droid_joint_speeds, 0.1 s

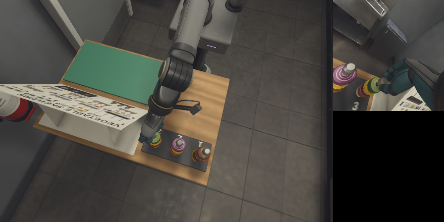R joints -8 44 -7 61 -16 42 34, 676 15 178, 0 0 -100, 93 -35 0, 21, tips 13 22 105, 18 56 106, 3 55 105. Torso joints 547. Base. Camera 771 81 690, -33 -10 -94, -32 95 1

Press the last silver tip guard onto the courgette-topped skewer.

[-0.13, -0.81, -0.07, 0.94, -0.09, -0.11, 0.07, 0.48, 0.000, -0.053, 0.000, -0.005, 0.054, 0.000, 0.000, 0.055, 0.000, 0.000, 0.000, 0.000, 0.00]
